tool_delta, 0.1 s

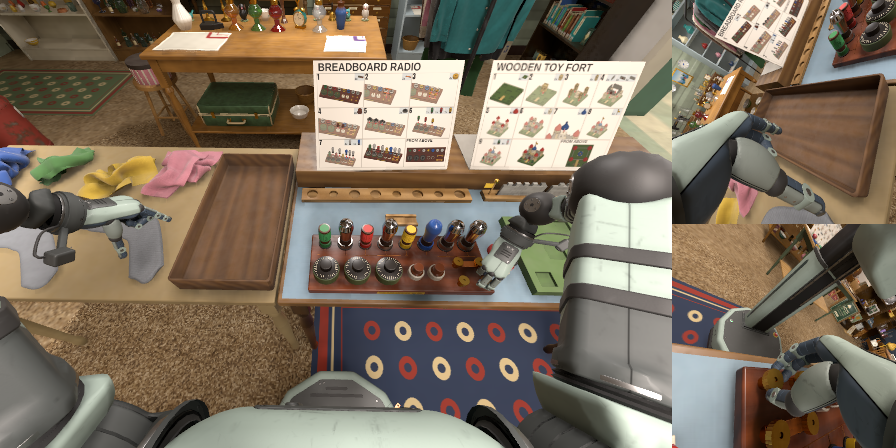R 374 585 263, 0 100 0, -67 0 -74, 15, tips 8 26 103, 21 54 105, 5 52 104, -8 36 47. L -375 421 282, 0 100 0, -52 0 -86, 61, tips 12 11 103, 13 -89 104, 5 -36 62, -9 -34 55. Base. Camera 1396, 0 80 59, 100 0 0

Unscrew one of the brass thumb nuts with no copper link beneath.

R501502500500500459485t507523491i498488496m500492497r500499501 L500500500500500500501t500500500i500499500m500500500r500500500 B500500500
